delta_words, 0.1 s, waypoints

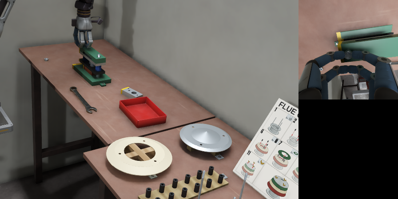R -243 672 1796, -1 100 0, 46 0 -89, 13, tips 19 -14 130, 18 15 131, -18 5 126, -18 -6 127. Camera 1650, 5 45 89, 99 -10 0

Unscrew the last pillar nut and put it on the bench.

R right 14 near 10 ccw 54 close 13t499505497i500487493m500497499r500504498
